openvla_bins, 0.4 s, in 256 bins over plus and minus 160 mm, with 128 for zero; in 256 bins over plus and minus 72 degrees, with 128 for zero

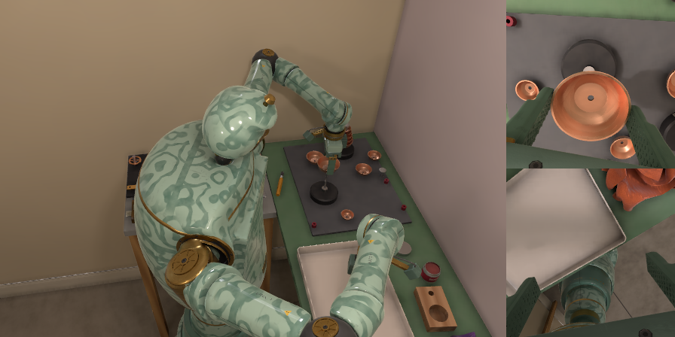R 252 283 1011, 0 72 69, -19 68 -71, 110. L 254 -20 1464, 1 72 70, 1 -70 72, 75. Base. Camera 1168, 0 -72 -69

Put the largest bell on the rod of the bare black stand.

128 128 128 128 128 128 255 129 133 130 128 128 128 160 128 128 128
